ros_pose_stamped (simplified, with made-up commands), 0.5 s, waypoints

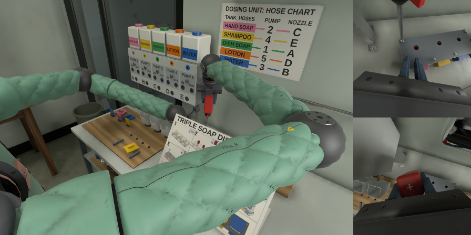R 912 29 230, 29 16 -94, 49 -87 0, 42. L 845 14 58, 59 -27 -76, -41 -91 0, 13. Base. Camera 163 -458 669, 62 58 -52, 68 -73 0
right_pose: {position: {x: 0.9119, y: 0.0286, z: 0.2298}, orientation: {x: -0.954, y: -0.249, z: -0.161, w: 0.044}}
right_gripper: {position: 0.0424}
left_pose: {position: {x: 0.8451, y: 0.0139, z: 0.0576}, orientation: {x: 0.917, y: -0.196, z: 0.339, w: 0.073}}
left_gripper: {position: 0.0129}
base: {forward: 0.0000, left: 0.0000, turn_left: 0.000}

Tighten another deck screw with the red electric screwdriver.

right_pose: {position: {x: 0.9118, y: 0.0270, z: 0.2300}, orientation: {x: -0.954, y: -0.249, z: -0.161, w: 0.044}}
right_gripper: {position: 0.0320}
left_pose: {position: {x: 0.8452, y: 0.0144, z: 0.0502}, orientation: {x: 0.919, y: -0.196, z: 0.334, w: 0.073}}
